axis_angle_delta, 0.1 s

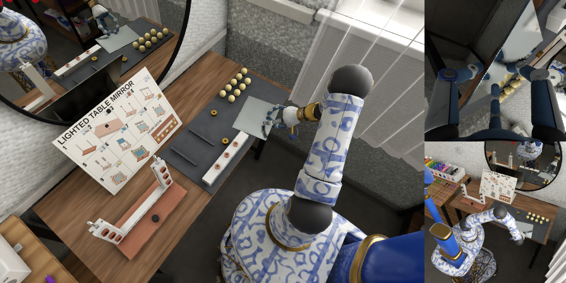R 336 -392 21, 71 13 -70, 68 13 72, 48, tips 0 -32 147, 28 16 146, -28 16 147. Base. Camera 171 277 905, 30 -41 -86, -80 -60 0

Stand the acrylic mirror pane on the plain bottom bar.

position: 0.9 0.2 -0.1; rotation: -0.72 -0.19 -0.66 0.1; gripper: 4.0; thumb: 0.0 0.4 -0.1; index: -0.4 -0.2 -0.1; middle: 0.5 -0.3 -0.1
base: 0.0 0.0 0.0
